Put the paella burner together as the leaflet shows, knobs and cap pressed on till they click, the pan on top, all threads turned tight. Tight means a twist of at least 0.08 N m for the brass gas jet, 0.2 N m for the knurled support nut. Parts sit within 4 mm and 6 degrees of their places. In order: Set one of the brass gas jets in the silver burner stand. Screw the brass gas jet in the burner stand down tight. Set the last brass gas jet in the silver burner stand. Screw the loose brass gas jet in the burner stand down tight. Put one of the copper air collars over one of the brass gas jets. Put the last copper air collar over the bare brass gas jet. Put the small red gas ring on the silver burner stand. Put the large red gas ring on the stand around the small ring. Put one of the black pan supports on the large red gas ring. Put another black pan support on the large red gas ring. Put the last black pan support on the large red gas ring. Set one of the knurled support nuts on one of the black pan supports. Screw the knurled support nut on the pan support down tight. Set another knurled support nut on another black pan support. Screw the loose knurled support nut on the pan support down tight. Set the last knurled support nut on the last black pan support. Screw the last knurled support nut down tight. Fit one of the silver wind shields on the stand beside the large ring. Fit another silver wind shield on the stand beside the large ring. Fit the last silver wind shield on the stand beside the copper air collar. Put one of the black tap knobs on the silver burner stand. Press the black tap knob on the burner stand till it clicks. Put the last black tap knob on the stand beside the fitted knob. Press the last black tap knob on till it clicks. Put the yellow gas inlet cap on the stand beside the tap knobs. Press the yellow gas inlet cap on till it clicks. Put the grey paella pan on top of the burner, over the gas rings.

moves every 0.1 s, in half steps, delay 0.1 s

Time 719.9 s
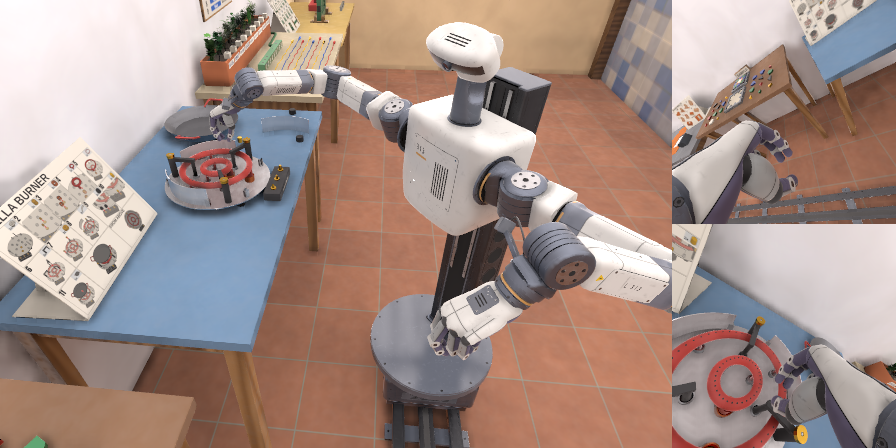C539 R408662569496600502404495527017t515531624i524563625m506562625r490541566l478539560e499631612 L549647358500600501598500519025t515473624i524433626m507433626r490460566l479460560e648630372

R542482462500462497500
R542484462498462499500
R542482462498462499500
R542482462500460497500
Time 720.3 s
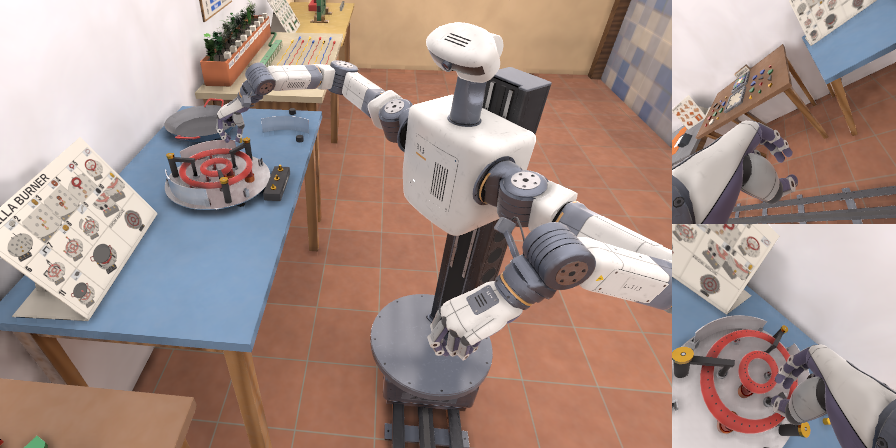C539 R416659562496600501400496503017t515531624i524563625m506562625r490541566l478539560e504628615 L549647358500600501598500519025t515473624i524433626m507433626r490460566l479460560e648630372

R542482462500460497500
R542484462500462497500
R542482462498462499500e509502504
R543482460498462499500
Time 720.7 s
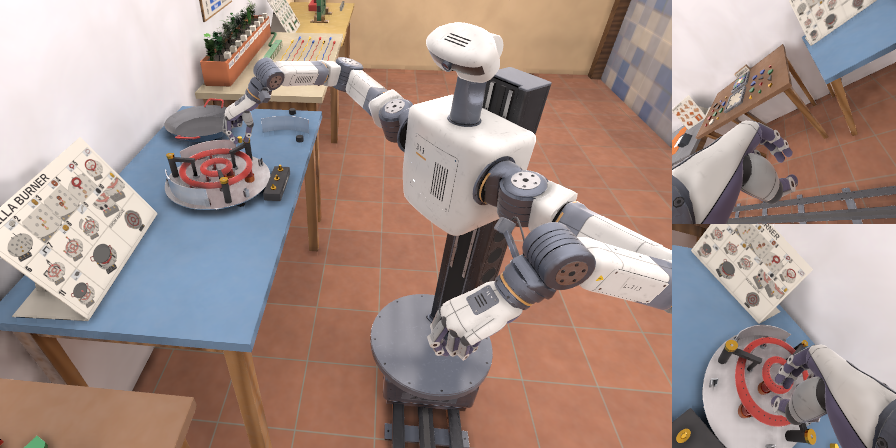C539 R425655554497600501403498476017t515531624i524563625m506562625r490541566l478539560e507628616 L549647358500600501598500519025t515473624i524433626m507433626r490460566l479460560e648630372

R542482462500462497500
R541484463500462497500
R542484462500460497500
R542482462500462497500
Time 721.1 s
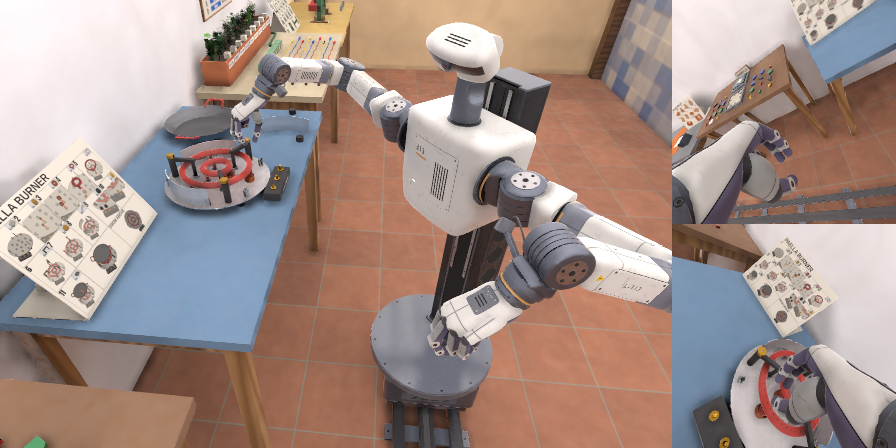C539 R433652545498600500413498450017t515531624i524563625m506562625r490541566l478539560e508628617 L549647358500600501598500519025t515473624i524433626m507433626r490460566l479460560e648630372

R543482460501462498500
R540484460501462498500
R535486467501466498500
R528488473500474497500
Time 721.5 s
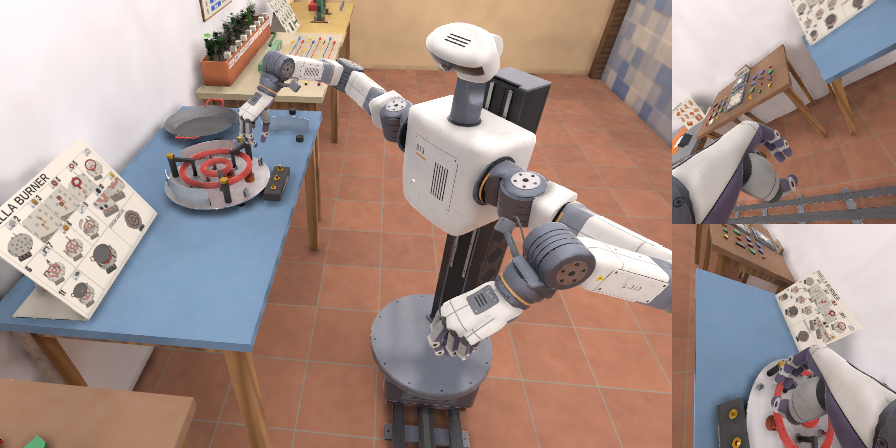C539 R442648537500600501431500427017t515531624i524563625m506562625r490541566l478539560e505629615 L549647358500600501598500519025t515473624i524433626m507433626r490460566l479460560e648630372

R518492483498484499500
hold
hold
hold
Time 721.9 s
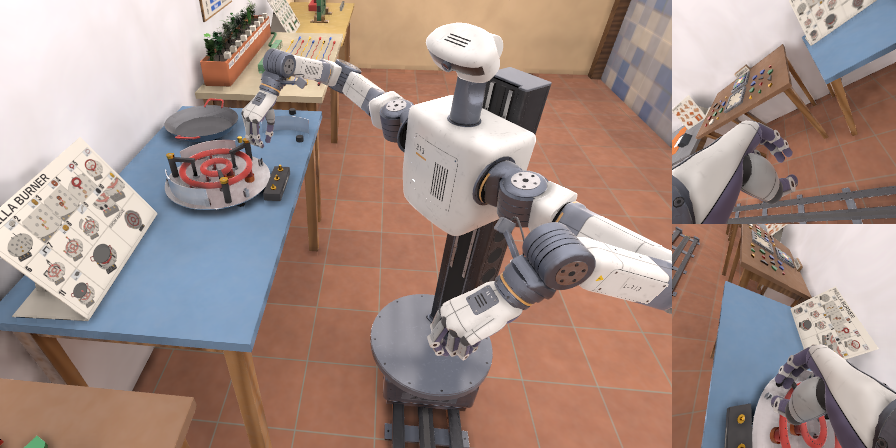C539 R444647534500600500437500422017t515531624i524563625m506562625r490541566l478539560e504629615 L549647358500600501598500519025t515473624i524433626m507433626r490460566l479460560e648630372

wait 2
R500502500
Re503490502 L500502500e505486504
R500502500e508480503 Le510476507
Re511468506 Le513466510
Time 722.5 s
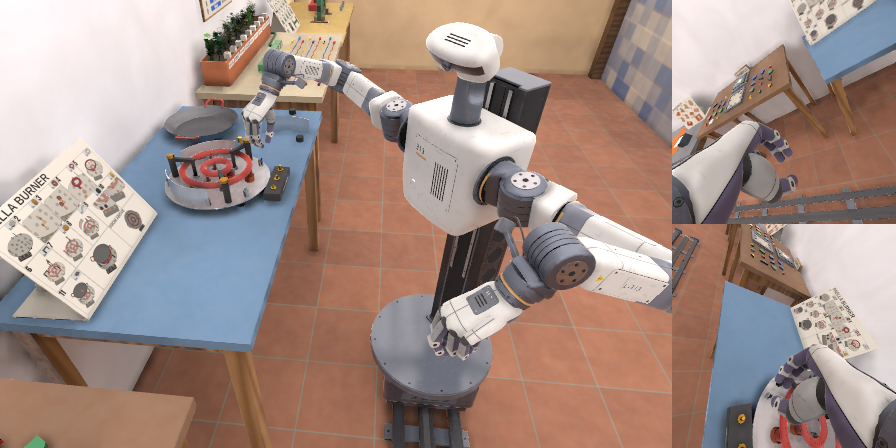C539 R444647534500600500437500423017t515531624i524563625m506562625r490541566l478539560e505627615 L549647358500600501598500519025t515473624i524433626m507433626r490460566l479460560e649627373

Re512464507 Le513464510
Re512458507 Le513458510
Re514454505 Le513454510
Re514450505 Le513452510
